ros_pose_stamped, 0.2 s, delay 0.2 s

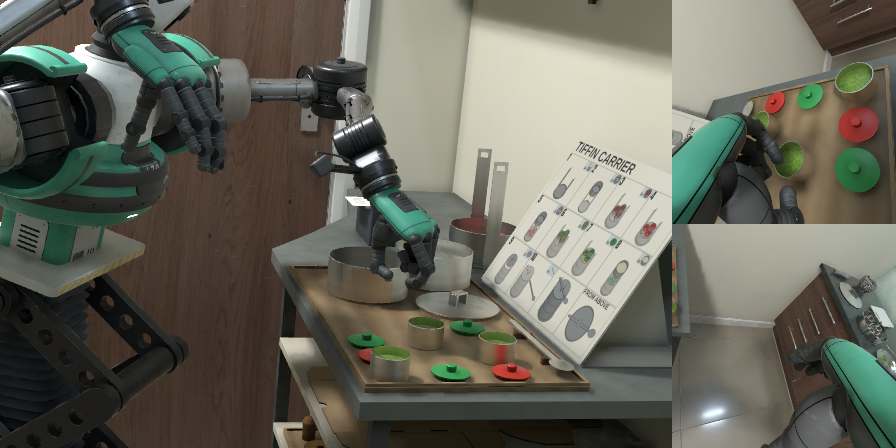R 327 -335 311, -1 0 -100, 98 -18 -1, 96, tips 15 -12 123, 21 106 124, 4 106 125, -13 107 122, -28 104 102. L 515 45 86, 2 3 -100, -91 42 0, 13, tips 17 -27 107, 17 -67 108, 6 -44 74, -10 -40 66, -21 -39 59. Base. Camera 838 -1458 535, -26 94 -23, 95 29 8
right_pose: {position: {x: 0.3270, y: -0.3347, z: 0.3112}, orientation: {x: -0.768, y: -0.640, z: 0.003, w: 0.005}}
right_gripper: {position: 0.0960}
right_thumb: {thumb_x: 0.0150, thumb_y: -0.0121, thumb_z: 0.1231}
right_index: {index_x: 0.0211, index_y: 0.1057, index_z: 0.1242}
right_middle: {middle_x: 0.0040, middle_y: 0.1063, middle_z: 0.1253}
right_ring: {ring_x: -0.0125, ring_y: 0.1067, ring_z: 0.1216}
right_little: {little_x: -0.0281, little_y: 0.1044, little_z: 0.1022}
left_pose: {position: {x: 0.5154, y: 0.0452, z: 0.0862}, orientation: {x: -0.539, y: 0.842, z: 0.007, w: 0.014}}
left_gripper: {position: 0.0134}
left_thumb: {thumb_x: 0.0169, thumb_y: -0.0269, thumb_z: 0.1066}
left_index: {index_x: 0.0172, index_y: -0.0669, index_z: 0.1078}
left_middle: {middle_x: 0.0065, middle_y: -0.0437, middle_z: 0.0745}
left_ring: {ring_x: -0.0096, ring_y: -0.0401, ring_z: 0.0658}
left_little: {little_x: -0.0213, little_y: -0.0386, little_z: 0.0593}
base: {forward: 0.0000, left: 0.0000, turn_left: 0.000}

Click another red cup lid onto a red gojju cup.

right_pose: {position: {x: 0.3270, y: -0.3348, z: 0.3112}, orientation: {x: -0.768, y: -0.640, z: 0.003, w: 0.005}}
right_index: {index_x: 0.0211, index_y: 0.1056, index_z: 0.1243}
right_ring: {ring_x: -0.0126, ring_y: 0.1067, ring_z: 0.1216}
left_pose: {position: {x: 0.5199, y: -0.0393, z: 0.0509}, orientation: {x: -0.579, y: 0.814, z: -0.020, w: -0.043}}
left_thumb: {thumb_x: 0.0169, thumb_y: -0.0268, thumb_z: 0.1067}
left_index: {index_x: 0.0169, index_y: -0.0665, index_z: 0.1078}
left_middle: {middle_x: 0.0064, middle_y: -0.0438, middle_z: 0.0747}
left_ring: {ring_x: -0.0097, ring_y: -0.0402, ring_z: 0.0659}
left_little: {little_x: -0.0211, little_y: -0.0386, little_z: 0.0593}
